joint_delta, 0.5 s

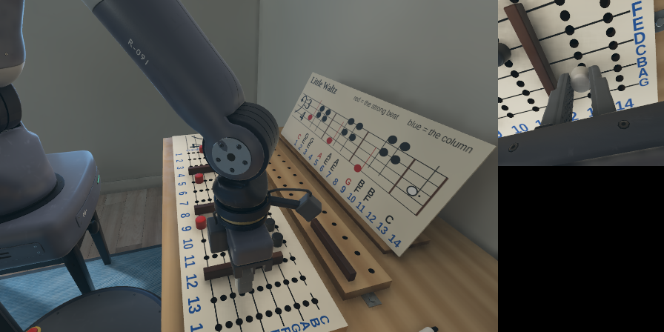R joints 32 46 94 0 40 -31, 426 -233 40, 0 0 -100, -2 -100 0, 20. Torso joints 506. Base. Camera 359 -481 383, 25 83 -50, 96 -28 1

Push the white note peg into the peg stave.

R499520498500482501480 B500500500
